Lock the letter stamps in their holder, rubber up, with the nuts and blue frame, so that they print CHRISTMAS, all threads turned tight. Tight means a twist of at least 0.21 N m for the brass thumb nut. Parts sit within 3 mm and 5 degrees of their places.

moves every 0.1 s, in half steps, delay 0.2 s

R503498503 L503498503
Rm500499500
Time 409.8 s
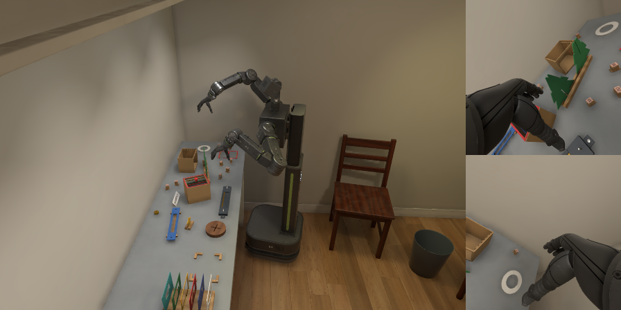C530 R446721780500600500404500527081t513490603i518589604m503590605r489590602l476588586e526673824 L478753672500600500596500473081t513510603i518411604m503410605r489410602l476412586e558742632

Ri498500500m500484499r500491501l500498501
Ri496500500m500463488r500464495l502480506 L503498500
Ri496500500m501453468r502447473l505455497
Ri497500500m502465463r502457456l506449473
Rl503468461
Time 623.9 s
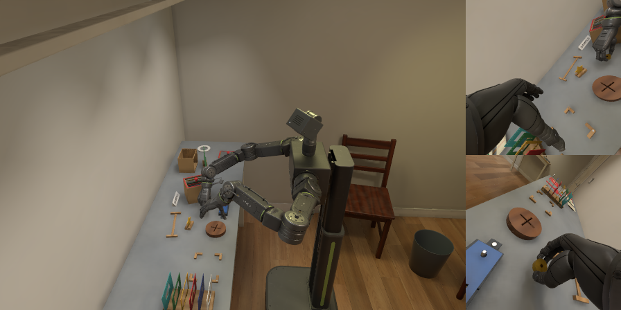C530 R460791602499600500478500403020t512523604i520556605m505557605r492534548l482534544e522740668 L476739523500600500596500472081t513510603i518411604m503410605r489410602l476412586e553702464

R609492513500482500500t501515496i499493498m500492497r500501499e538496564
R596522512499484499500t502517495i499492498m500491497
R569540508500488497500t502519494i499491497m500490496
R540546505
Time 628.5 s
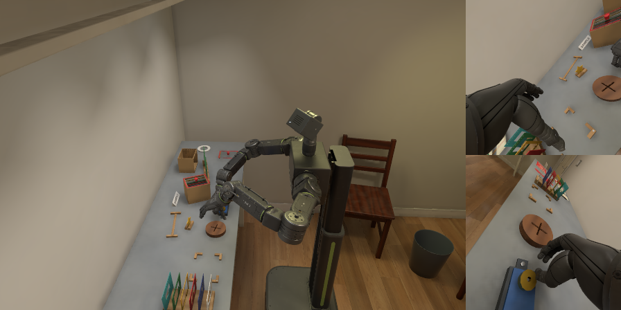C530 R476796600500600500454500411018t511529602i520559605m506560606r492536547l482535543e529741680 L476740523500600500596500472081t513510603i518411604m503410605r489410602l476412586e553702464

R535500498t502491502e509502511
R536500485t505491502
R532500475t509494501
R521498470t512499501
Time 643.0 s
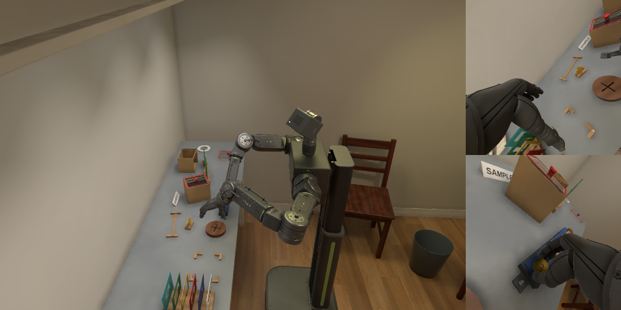C530 R481798604500600500479500598020t513523604i520555605m506556605r492536547l482535543e513706633 L476739523500600500596500472081t513510603i518411604m503410605r489410602l476412586e553702464

R504498501500502500500e501498496
R504498501500512500500e503496486
R504498501500526500500e504496476
R503498500497538500500e502500469
R503498500499540501500e504500470
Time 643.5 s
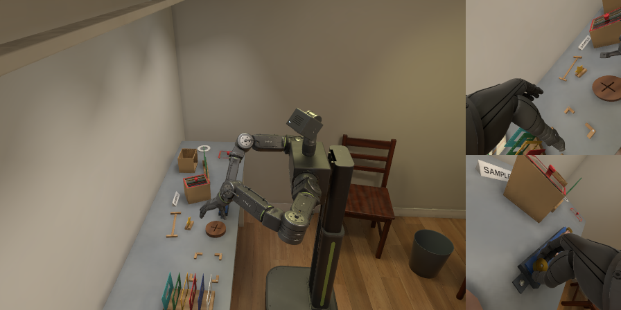C530 R482798604500600500481500598020t513523604i520555605m506556605r492536547l482535543e513706632 L476739523500600500596500472081t513510603i518411604m503410605r489410602l476412586e553702464

R503498500500530500500
R503498500500516500500
hold
hold
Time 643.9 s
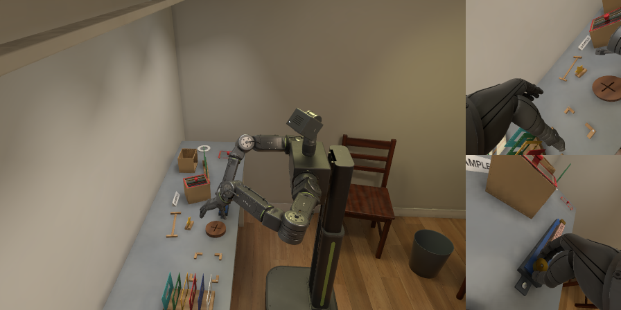C530 R481798604500600500502500600020t513523604i520555605m506556605r492536547l482535543e514705628 L476739523500600500596500472081t513510603i518411604m503410605r489410602l476412586e553702464

hold
R504498501500488500500t501509498i499495499m500494498
R504498501500472500500t499500500i500499500m500499500e499498518
R506498503500438500500t500499500i500501500m500501500e495502545
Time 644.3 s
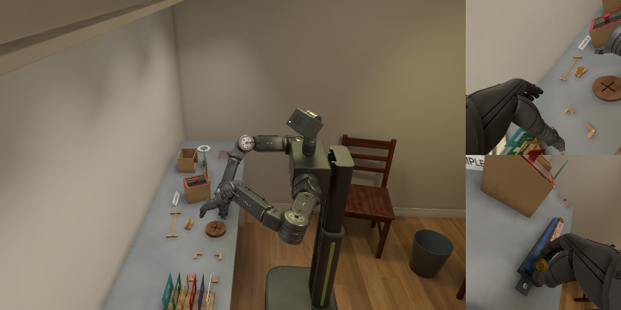C530 R481798604500600500504500600020t513523604i520555605m506556605r492536547l482535543e514706627 L476739523500600500596500472081t513510603i518411604m503410605r489410602l476412586e553702464

R504498501500408500500t500499500i500501500m500502500e493510571
R503498503500386500500t499499500i500502500m500502500
R501498501499380501500t499498500i500502500m500503500e500490575
R503498500499378501500t499497500i500503500m500503500
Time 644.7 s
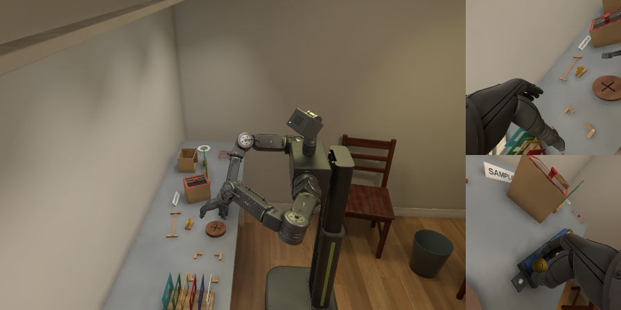C530 R482798604500600500468500595024t513521605i520557605m506557605r492536547l482535543e513705633 L476739523500600500596500472081t513510603i518411604m503410605r489410602l476412586e553702464

R504498498499378499500i500502500e508506599
R506498500500378500500r500500501l500500501e514530621
R504500501499378501500r500497503l500498504e524550642
R502498504499378501500r500498505l500499503e536556639
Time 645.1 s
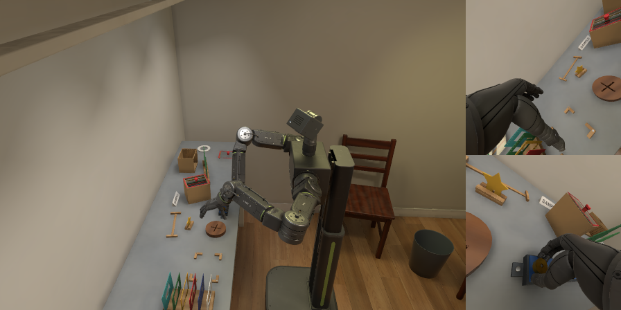C530 R482797604501600500414500552030t512518605i520560605m506561606r492536547l482535543e514703646 L476739523500600500596500472081t513510603i518411604m503410605r489410602l476412586e553702464

R503498506499378501500r500499503l501498503e542542626
R502498507499378501500r500500503l501499502e542522601
R502498504497384503500l501499502e537508577
R500498503497418503500i500501500
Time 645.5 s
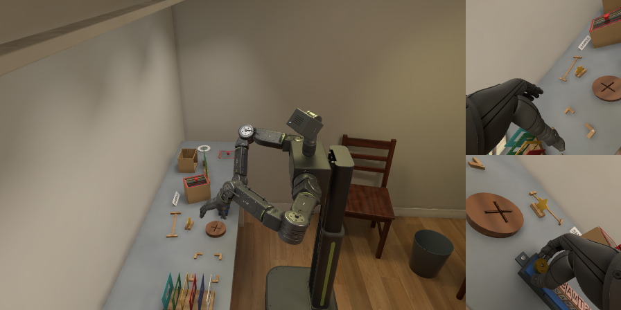C530 R482797604501600501401501484030t512518605i520560605m506561605r492534551l482533547e518711668 L476739523500600500596500472081t513510603i518411604m503410605r489410602l476412586e553702464

R499498504497456503500r500500502l500500502
hold
hold
Rr500500501
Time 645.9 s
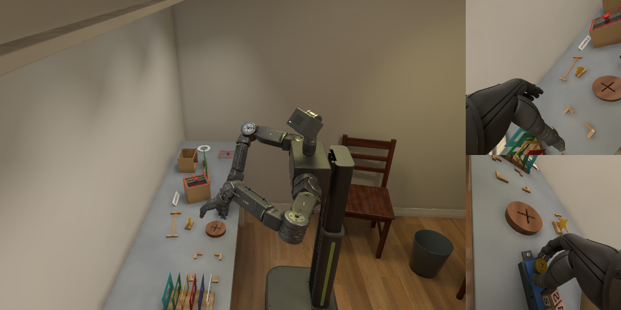C530 R482797605500600500417500444030t512518605i520561605m506561605r492533553l482533549e522712677 L476739523500600500596500472081t513510603i518411604m503410605r489410602l476412586e553702464

hold
R503500500t500506500i500494500m500494500
R503500500500502500500
R503500500500504500500i500494500m500494500
R504500501500506500500t501505499i499497499m500497499
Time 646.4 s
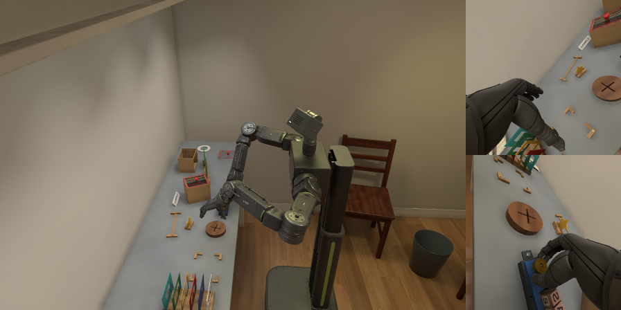C530 R482797605500600500418500442025t512520605i520558606m506558606r492533555l482533550e523712677 L476739523500600500596500472081t513510603i518411604m503410605r489410602l476412586e553702464

R504500501500508500500t502516495i499492497m499492496r500501498l500500499
R504500501500508500500t503526490i498488496m499487494r500500497l500500498
R503498503500510500500t503523491l501500498
R501498501500514500500t503523491i498488496m500486494r500500498l501500498
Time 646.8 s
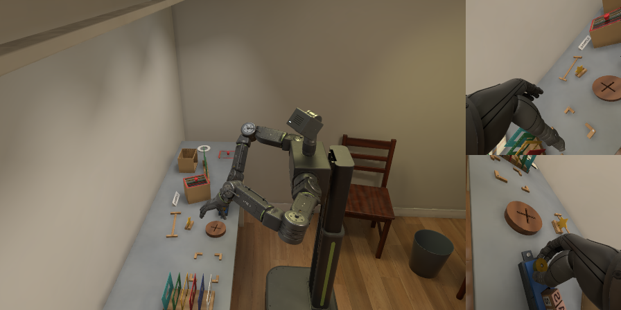C530 R482798604500600500417500445021t512523604i520556605m506557606r492534555l482533550e523712677 L476739523500600500596500472081t513510603i518411604m503410605r489410602l476412586e553702464

R501498501500520500500r500500498l501500498
R501498501500528500500t503522492m499487495r500500498l500500498
R501498501500536500500t503521492i498489497r500500498l500500498
R503498503500540500500t503520493i498490497m499488495r499500498l500500498
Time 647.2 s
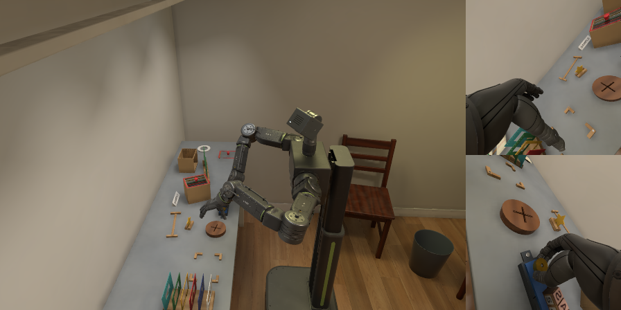C530 R482798604500600500412500453019t512524604i520555605m506557605r492534551l483533547e522714677 L476739523500600500596500472081t513510603i518411604m503410605r489410602l476412586e553702464

R504498501500540500500t502519494m500489496r499501498
R504498501500540500500t502518494i499491497l500501499
R503498503500534500500r500501499l500501499
R503498503t502517495i499491498m499489496r500501499
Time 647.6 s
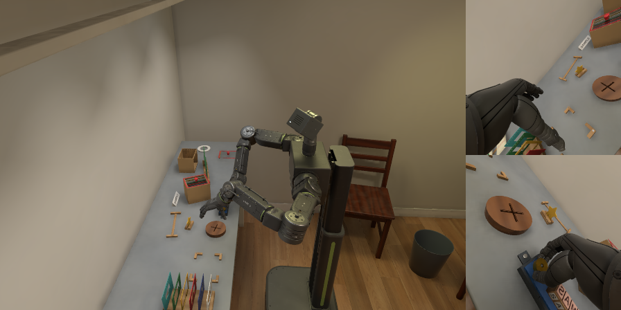C530 R482798604500600500404500473020t512524604i520555605m505557605r492534549l482533544e522717676 L476739523500600500596500472081t513510603i518411604m503410605r489410602l476412586e553702464

Ri498492498l500501499
Rt503517495r500501499
Rt503516495m500490496r500501499
hold
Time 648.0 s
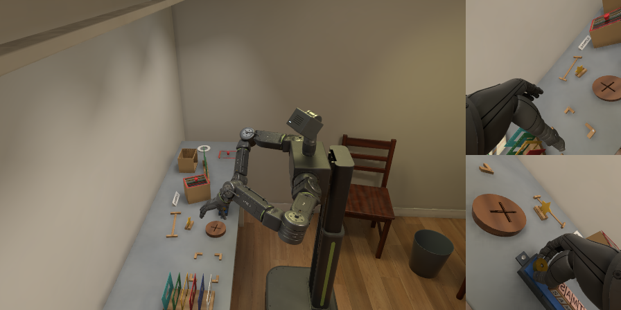C530 R482797604500600500401500485020t511524604i520555605m505557605r492535548l482534543e521719674 L476739523500600500596500472081t513510603i518411604m503410605r489410602l476412586e553702464

R503498503500504500500
R503498503500518500500r500501500
R504498501500534500500e490508479
R504498501500546500500
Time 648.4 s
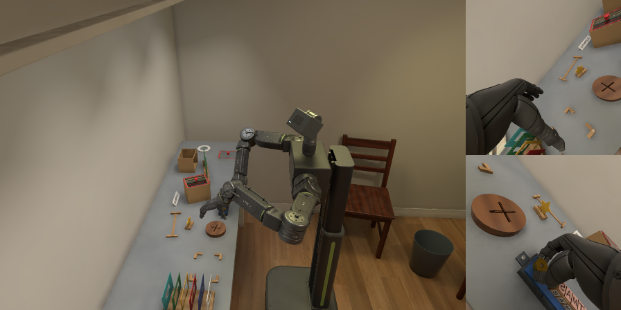C530 R482797604500600500401500486020t512524604i520555605m505557605r492536547l482535543e521719674 L476739523500600500596500472081t513510603i518411604m503410605r489410602l476412586e553702464

R504498501500550500500e484510462
R504498501500552500500e481494457
R504498501500550500500e478482445
R503498503500538500500t504517495m499489496
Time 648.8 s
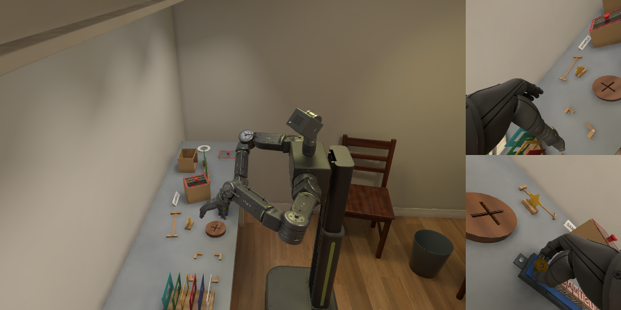C530 R482798604500600500401500511020t512524604i520556605m505557605r492536547l482535543e519721670 L476739523500600500596500472081t513510603i518411604m503410605r489410602l476412586e553702464

hold
hold
Ri498491498
hold
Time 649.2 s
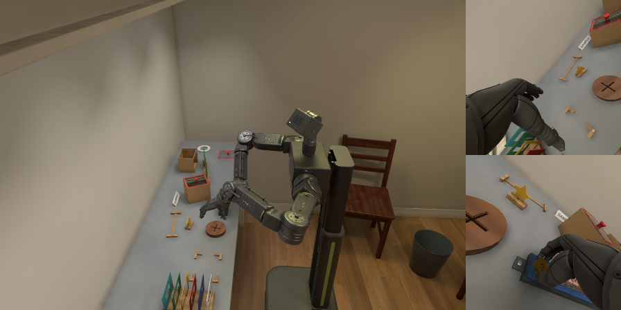C530 R482798604500600500405500530020t511524604i520556605m505557605r492536547l482535543e516719664 L476739523500600500596500472081t513510603i518411604m503410605r489410602l476412586e553702464

hold
R503500503500518500500e491484475
R504500501500534500500t504515495e485470452 Le497502500
R504498501500546500500e483462440
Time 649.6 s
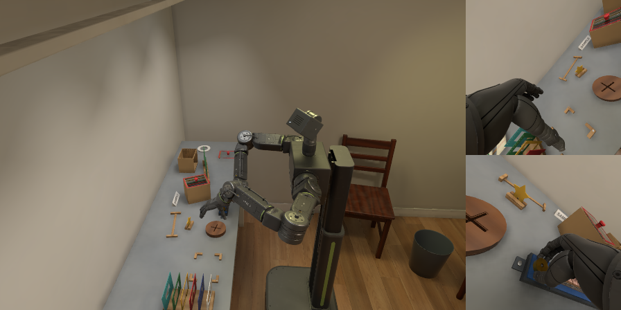C530 R482798604500600500405500531020t511524604i520556606m504557605r492536547l482535543e516719664 L476739523500600500596500472081t513510603i518411604m503410605r489410602l476412586e553702464

R504498501500552500500m501490496e484464432
R503500503500554500500t504514496e487464430
R503498503500552500500t505514496i498491497e490466429
R504498501500536500500t506515496
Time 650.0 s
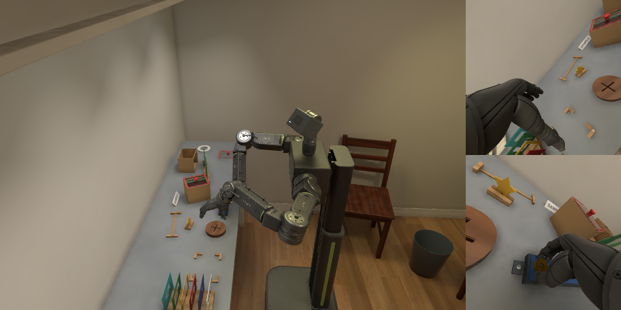C530 R482798604500600500416500554020t511524604i520556606m505557605r492536547l482535543e514713656 L476739523500600500596500472081t513510603i518411604m503410605r489410602l476412586e553702464

R503498500500520500500
R503498500
Rt507516495i498490497m499491497
hold
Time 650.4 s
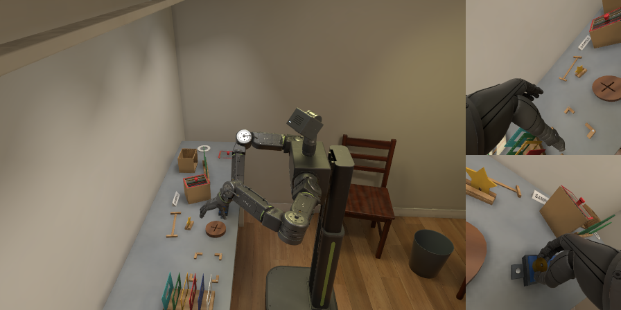C530 R482798604500600500428500569019t510524604i520556605m506556605r492536547l482535543e513709648 L476739523500600500596500472081t513510603i518411604m503410605r489410602l476412586e553702464

Rt508517495
R503498500500508500500e500494489
R503498500500520500500e499488475
R503498500500532500500e499484460
R503498500500540500500e499486455
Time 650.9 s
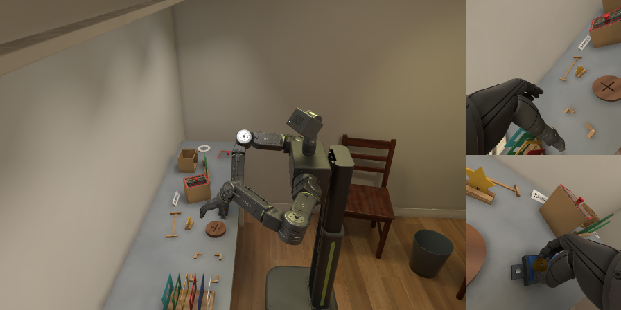C530 R482798604500600500430500571019t510524604i520556605m506556605r492536547l482535543e513709647 L476739523500600500596500472081t513510603i518411604m503410605r489410602l476412586e553702464

R503498500500542500500
R503498500500542500500t509516495e499500466
R501498501500536500500
hold
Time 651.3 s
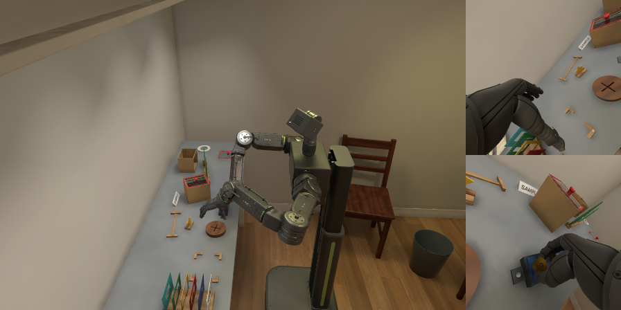C530 R482798604500600500446500584019t510525604i520556605m506556605r492536547l482535543e513706641 L476739523500600500596500472081t513510603i518411604m503410605r489410602l476412586e553702464

hold
Rt510515495
hold
hold
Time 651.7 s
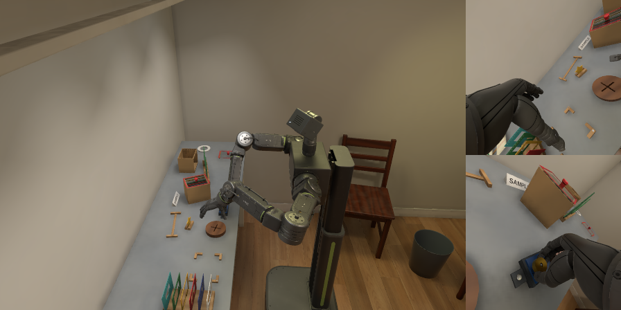C530 R482798604500600500457500590019t510524604i520556605m506556605r492536547l482535543e513707638 L476739523500600500596500472081t513510603i518411604m503410605r489410602l476412586e553703464

R501498499500512500500e501496487
R501498499500522500500t511516495m499492497e501496476
R501498499500530500500e502494474
R500498500500532500500e502496474
R500498500500524500500
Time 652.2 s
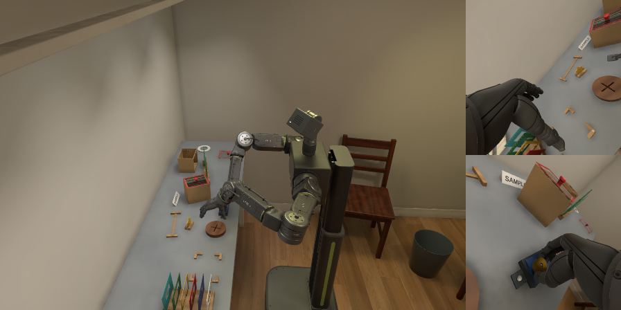C530 R482798604500600500461500592019t510524604i520556605m506556605r492536547l482535543e513706636 L476739523500600500596500472081t513510603i518411604m503410605r489410602l476412586e553702464

hold
hold
hold
Rt512517495i498489497
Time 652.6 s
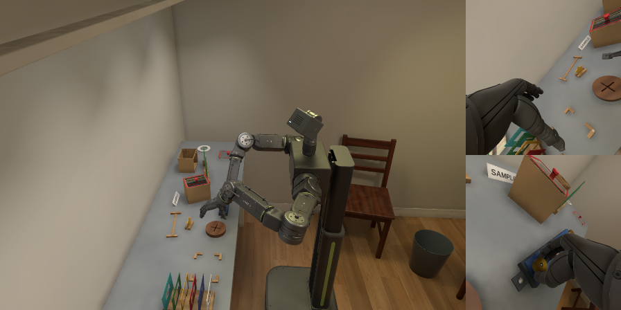C530 R482798604500600500474500597019t510524604i520556605m505556605r492536547l482535543e513706633 L476739523500600500596500472081t513510603i518411604m503410605r489410602l476412586e553702464

hold
R501498501499508501500
R501498501499518501500e501500487
R501498501500528500500t511516495e502500480
R500498500500532500500t511515495e504498473
R500498500500528500500i498490497
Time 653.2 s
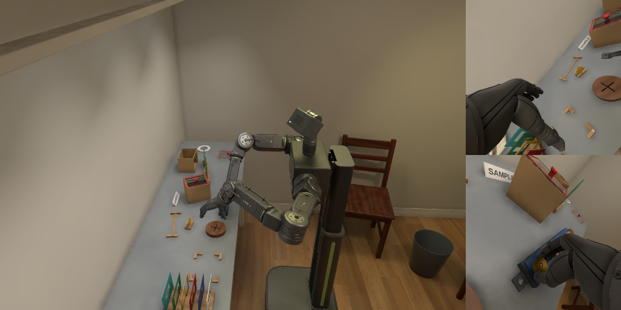C530 R482798604500600500476500597019t510524604i520556605m505556605r492536547l482535543e513706633 L476739523500600500596500472081t513510603i518411604m503410605r489410602l476412586e553702464

Rt511514496m500493498
hold
hold
hold
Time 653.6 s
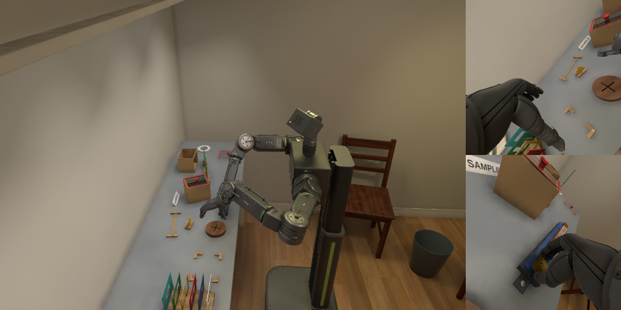C530 R482798604500600500492500600019t510524604i520556605m505556605r492536547l482535543e514706629 L476739523500600500596500472081t513510603i518411604m503410605r489410602l476412586e553702464

R501498501500514500500e503498489
R501498501499524501500e502498480
R500498500499532501500t510513496e502502477
R500498500500532500500e502506477
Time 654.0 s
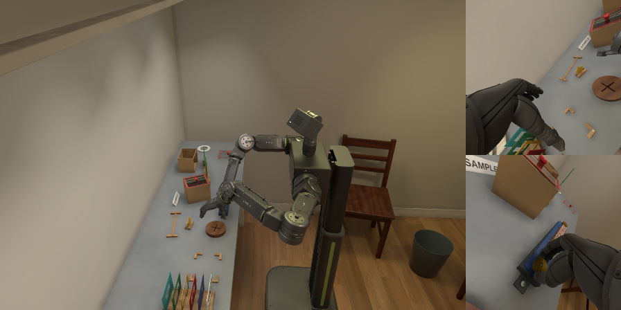C530 R482798604500600500495500600019t510524604i520556605m505556605r492536547l482535543e514706629 L476739523500600500596500472081t513510603i518411604m503410605r489410602l476412586e553702464

R501498501500524500500
hold
hold
hold
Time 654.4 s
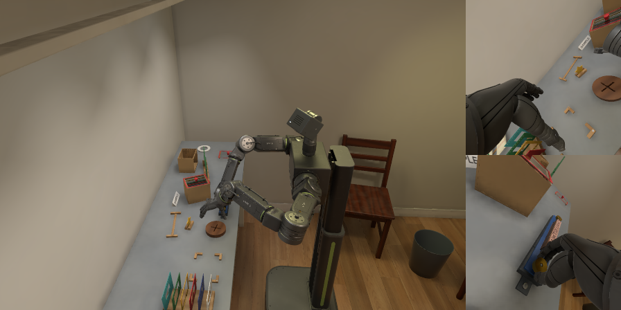C530 R482798604500600500509500600020t509524604i520556605m505556606r492536547l482535543e514705626 L476739523500600500596500472081t513510603i518411604m503410605r489410602l476412586e553702464

hold
R501500501t506507499i499495499m499496499
Rt500501500i500499500m500499500
Rt500499500i500501500m500501500
Rt501498500i500502500m500502500
